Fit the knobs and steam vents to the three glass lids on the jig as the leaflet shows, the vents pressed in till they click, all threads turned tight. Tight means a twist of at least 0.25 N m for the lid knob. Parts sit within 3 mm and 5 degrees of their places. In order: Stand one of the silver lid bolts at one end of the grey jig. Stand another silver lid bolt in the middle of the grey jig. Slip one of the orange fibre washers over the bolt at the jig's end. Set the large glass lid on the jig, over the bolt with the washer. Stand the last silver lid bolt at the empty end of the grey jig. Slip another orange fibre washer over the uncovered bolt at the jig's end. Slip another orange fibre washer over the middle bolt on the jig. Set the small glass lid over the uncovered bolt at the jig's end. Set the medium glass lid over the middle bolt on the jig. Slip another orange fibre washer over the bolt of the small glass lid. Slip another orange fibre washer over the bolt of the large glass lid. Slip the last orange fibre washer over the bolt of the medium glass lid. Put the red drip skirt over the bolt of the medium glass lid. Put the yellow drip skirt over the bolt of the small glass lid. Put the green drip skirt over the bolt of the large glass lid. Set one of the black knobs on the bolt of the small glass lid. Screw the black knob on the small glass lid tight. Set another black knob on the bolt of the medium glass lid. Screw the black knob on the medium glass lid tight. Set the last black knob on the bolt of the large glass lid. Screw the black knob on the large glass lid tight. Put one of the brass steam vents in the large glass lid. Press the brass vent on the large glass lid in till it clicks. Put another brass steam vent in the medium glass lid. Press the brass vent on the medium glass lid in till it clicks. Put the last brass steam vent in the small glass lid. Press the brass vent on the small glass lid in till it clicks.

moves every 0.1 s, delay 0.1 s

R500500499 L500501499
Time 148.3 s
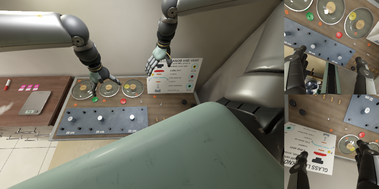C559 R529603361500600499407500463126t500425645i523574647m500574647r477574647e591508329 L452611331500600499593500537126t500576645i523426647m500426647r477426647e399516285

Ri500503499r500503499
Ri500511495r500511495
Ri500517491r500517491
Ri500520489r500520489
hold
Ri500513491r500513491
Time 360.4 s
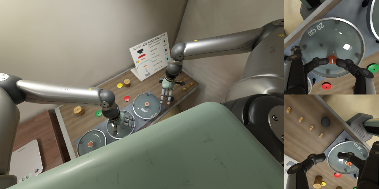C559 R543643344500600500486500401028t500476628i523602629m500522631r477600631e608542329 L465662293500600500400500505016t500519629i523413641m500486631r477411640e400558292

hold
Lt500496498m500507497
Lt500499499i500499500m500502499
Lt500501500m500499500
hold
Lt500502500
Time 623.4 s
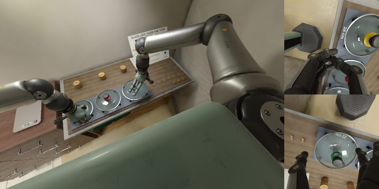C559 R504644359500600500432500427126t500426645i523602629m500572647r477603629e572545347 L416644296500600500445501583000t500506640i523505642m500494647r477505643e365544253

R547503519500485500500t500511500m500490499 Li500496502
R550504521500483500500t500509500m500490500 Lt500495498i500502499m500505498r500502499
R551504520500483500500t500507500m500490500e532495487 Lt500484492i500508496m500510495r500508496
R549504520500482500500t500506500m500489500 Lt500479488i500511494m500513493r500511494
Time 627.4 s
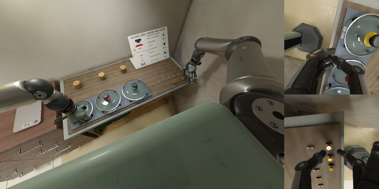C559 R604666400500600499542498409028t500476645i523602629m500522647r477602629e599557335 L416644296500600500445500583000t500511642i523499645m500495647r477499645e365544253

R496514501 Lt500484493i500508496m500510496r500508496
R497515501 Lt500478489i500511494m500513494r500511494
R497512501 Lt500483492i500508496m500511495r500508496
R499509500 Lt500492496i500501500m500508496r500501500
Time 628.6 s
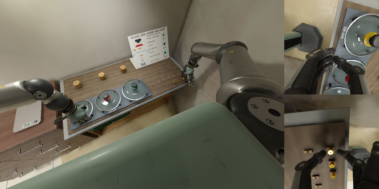C559 R603673401500600498542498409028t500476645i523602629m500522647r477602629e594563337 L416644296500600500445500583000t500511642i523499645m500496646r477499645e365544253

Rt500503500m500496500 Lt500489494i500504498m500509496r500504498
Rt500505500m500495500 Lt500497498i500497502m500507497r500497502
Rm500494500 Lt500504501i500492504m500504498r500492504
Rt500504500m500494500 Lt500509503i500491505m500501500r500491505
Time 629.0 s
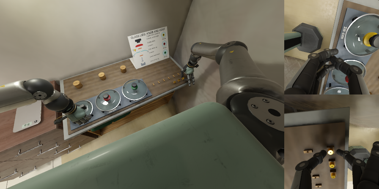C559 R603673401500600498542498409024t500478645i523602629m500519647r477602629e594563337 L416644296500600500445500583000t500505640i523507641m500494647r477507641e365544253

Rt500504500
Rt500504500
Rt500501500m500497499 Lt500495498i500502499m500505498r500502499
Rt500504499i500498502m500492497r500497502 Lt500484493i500508496m500510496r500508496
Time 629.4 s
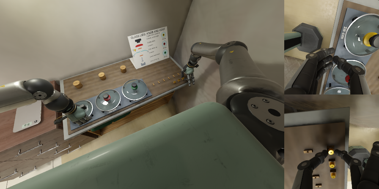C559 R603673401500600499542498409015t500482645i523602629m500514647r477602629e594563337 L416644296500600500445500583000t500513642i523498646m500495647r477499646e365544253

Rt500507497i500494505m500487494r500494505 Lt500478489i500511494m500513494r500511494
Rt500509496m500486494r500494505 Lt500483492i500508496m500511495r500508496
Rt500510496i500494505r500494505 Lt500492496i500501500m500508496r500501500
Ri500494505r500494505 Lt500501500i500495503m500506498r500495503
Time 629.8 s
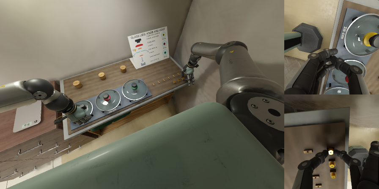C559 R603673401500600498542498409011t500483644i523598633m500512646r477598633e594563337 L416644296500600500445500583000t500505640i523507641m500494647r477507641e365544253

Ri500494505r500493505 Lt500507502i500491504m500503499r500491504
Ri500493505r500493504 Lt500509503i500492504m500501500r500491504
Rr500493504
R499498499r500493504 Lt500501500i500498501m500502499r500498501
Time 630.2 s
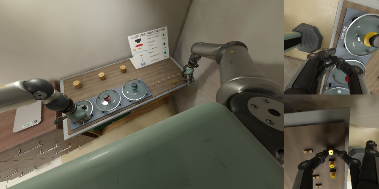C559 R603673401500600498542498409011t500483644i523592638m500512646r477590639e594563337 L416644296500600500445500583000t500510642i523501645m500495647r477501645e365544253

R499492498i500498501r500493504 Lt500489495i500505497m500507496r500505497
R492486495500503500500i500498501r500493504 Lt500480489i500510494m500513493r500511494
R477482490500508500500 Lt500480489i500510494m500512494
R464480485500513500500i500497502r500496502 Lt500488494i500504498m500509496r500504498
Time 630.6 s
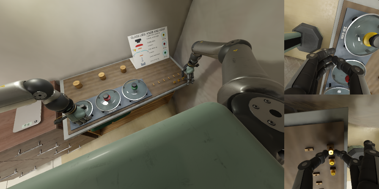C559 R601670400500600498541498409011t500483644i523588641m500512646r477582643e597560336 L416644296500600500445500583000t500508641i523503643m500496646r477502643e365544253

R456480482500516500500i500496502 Lt500497499i500497502m500507498r500497502
R453481480500517500500 Lt500504502i500492505m500504499r500493504
R453482480499517500500 Lt500509503i500491505m500501500r500491505
R453483480499518500500i500498501r500499500 Lr500493503
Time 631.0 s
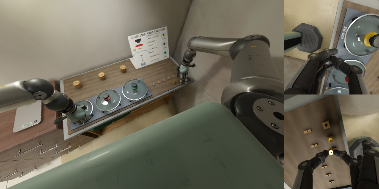C559 R584661394501600499520499402011t500483644i523584643m500512646r477579645e604554333 L416644296500600500445500583000t500506641i523505643m500494647r477505643e365544253

R454486481500518500500i500497501
R456490481500518500500 Lt500495498i500502499m500505498r500502499
R458493482499519501500e489498508 Lt500484493i500508496m500510495r500508496
R459495483499519501500i500497501 Lt500478489i500511494m500513493r500511494
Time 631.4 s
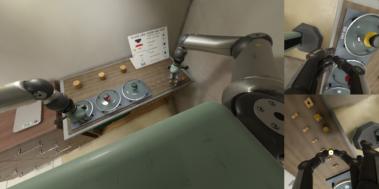C559 R563655386501600499493499400011t500483644i523581644m500512646r477578645e603553333 L416644296500600500445501583000t500513642i523499646m500495647r477498646e365544253

R459496483500519500500 Lt500483492i500508496m500511495r500508496
R459497482500519500500 Lt500493496i500501500m500509496r500501500
R459496483500518501500 Lt500501500i500494503m500506498r500495503
R458496482499518501500 Lt500507502i500491504m500503499r500491504
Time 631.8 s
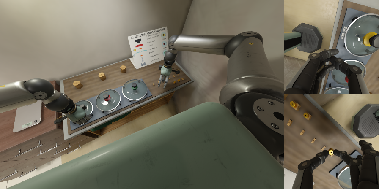C559 R546653379500600499465499406011t500483644i523578645m500512646r477578645e597554337 L416644296500600500445500583000t500504640i523508641m500494647r477508641e365544253

R459497482499519500500e477500511 Lt500509503i500491504m500501500r500491504
R459497483500518500500e474493512
R459496483500516500500e472493512 Lt500502501i500499501m500502499r500498501
R459496483500513501500e470494512 Lt500489495i500505497m500508496r500505497
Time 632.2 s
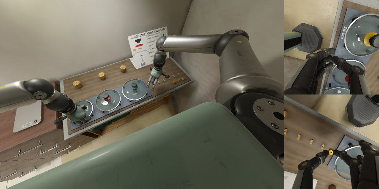C559 R527651372499600498441498419011t500483644i523578645m500512646r477578645e588554341 L416644296500600500445500583000t500512642i523499646m500494647r477499645e365544253

R458497481500512501500e468492511 Lt500480489i500511494m500513493r500511494
R459497482500511500500 Lt500480489m500512494
R459498482500511500500e465498508 Lt500488494i500504498m500509496r500504498
R459498483500511501500e463494508 Lt500497498i500497502m500507497r500497502
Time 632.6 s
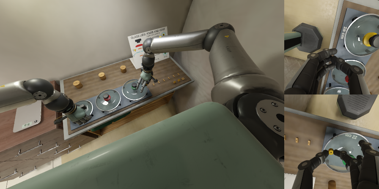C559 R509650365499600499427498432011t500483644i523578645m500512646r477578645e575551346 L416644296500600500445500583000t500506640i523506641m500495646r477506641e365544253

R460498483500511501500e464495506 Lt500504501i500493504m500504499r500493504
R468501486500508500500 Lt500509503i500491505m500501500r500491505
R484507492500504500500
R496508498
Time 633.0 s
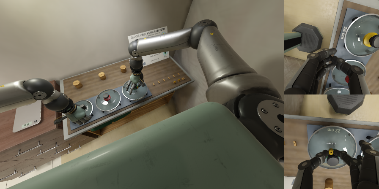C559 R492649358499600499417499444011t500483644i523578645m500512646r477578645e560549348 L416643296500600500445501583000t500509641i523502644m500495647r477502644e365543253

Lt500495498i500502499m500505498r500502499
Lt500484493i500508496m500510496r500508496
R501501499 Lt500478489i500511494m500513494r500511494
Lt500483492i500508496m500511495r500508496
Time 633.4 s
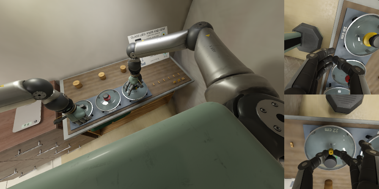C559 R491651358499600499417498445011t500483644i523578645m500512646r477578645e559551348 L416643296500600500445500583000t500510641i523501645m500497646r477501645e365543253

Lt500492496i500500499m500508496r500501499
Lt500501500i500494503m500506498r500495503
Lt500507502i500491504m500502499r500491504
Lt500509503i500492504m500501500r500491504
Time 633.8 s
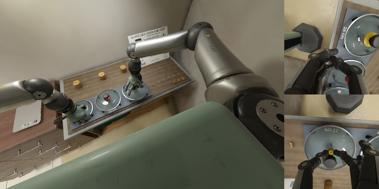C559 R491651358499600499417498445011t500483644i523578645m500512646r477578645e559551348 L416643296500600500445500583000t500506640i523506642m500494647r477506642e365543253

hold
Lt500501500i500499501m500502499r500498501
Lt500489495i500505498m500508497r500505498
Rm500488496 Lt500479490i500510495m500513494r500511495
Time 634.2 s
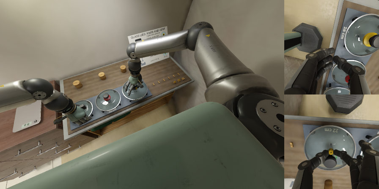C559 R491651358499600499417498445011t500483644i523578645m500512646r477578645e559551348 L416643296500600500445501583000t500513643i523499646m500495647r477498645e365543253

Lt500480490i500510495m500512494
Lt500488494i500504498m500509496r500504498
Lt500497498i500497501m500507497r500497501
R501501500 Lt500504501i500493503m500504498r500493503
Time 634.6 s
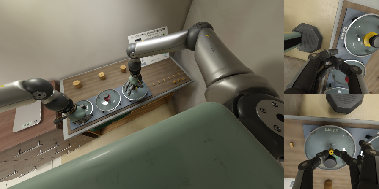C559 R491651358499600499417498445011t500484644i523578645m500512646r477578645e559551348 L416643296500600500445500583000t500504640i523508641m500494647r477508641e365543253

R501504499 Lt500509503i500491505m500501500r500491505
R501507499
R500508499 Li500496502r500496502
R500508498 Lt500495498i500502499m500505498r500502499
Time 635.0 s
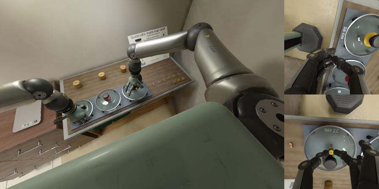C559 R491652358499600499417498445011t500484644i523578645m500512647r477578645e559552348 L416643296500600500445500583000t500511642i523500646m500494647r477499645e365543253

R500506498 Lt500484493i500508496m500510495r500508496
Lt500479489i500511494m500513493r500511494
Lt500484491i500508495m500511494r500508495
Lt500493496i500500499m500509496r500501499
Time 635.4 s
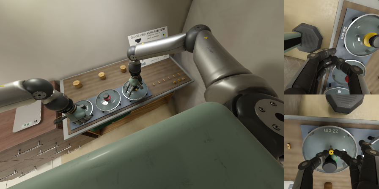C559 R491654358499600499417498445011t500484644i523578645m500512647r477578645e558553348 L416643296500600500445500583000t500506641i523505643m500495647r477504643e365543253

Lt500501500i500494503m500506498r500494503
Lt500507502i500491505m500503499r500491505
Lt500509503i500492504m500501500r500491504
hold
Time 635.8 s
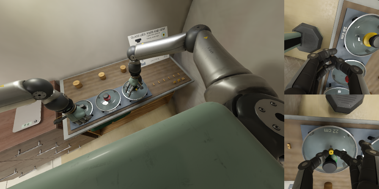C559 R491654358499600499417498445011t500484644i523578645m500512647r477578645e558553348 L416643296500600500445500583000t500508641i523503643m500494647r477503643e365543253

Lt500501500i500499500m500503499r500499500
R502502498 Lt500488495i500505498m500508497r500506498
R502505497 Lt500479489i500510495m500513494r500511495
R502506496 Lt500480490i500510495m500512494r500510495
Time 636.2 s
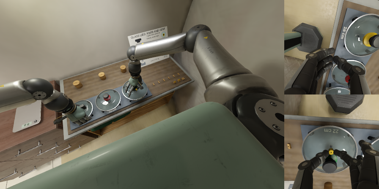C559 R491654357499600499417498445011t500484644i523578645m500512647r477578645e558553348 L416643296500600500445500583000t500511642i523500645m500496646r477499645e365543253

R502506497 Lt500488494i500504498m500509495r500504498
R501505499 Lt500497499i500497502m500507497r500497502
R500504500 Lt500504501i500492504m500504498r500492504
R500503500 Lt500510503i500490505m500501500r500490505
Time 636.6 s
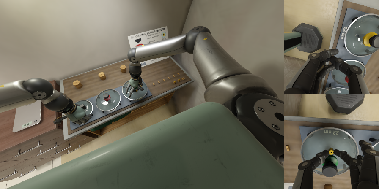C559 R491657357499600499417498445011t500484644i523578645m500512647r477578645e559555348 L416643296500600500445500583000t500505640i523507641m500494647r477507641e365543253

R500503499 Li500493503r500493503
R500503499 Lt500506502
Lt500495498i500502499m500505498r500502499
R501501499 Lt500484493i500508496m500510495r500508496
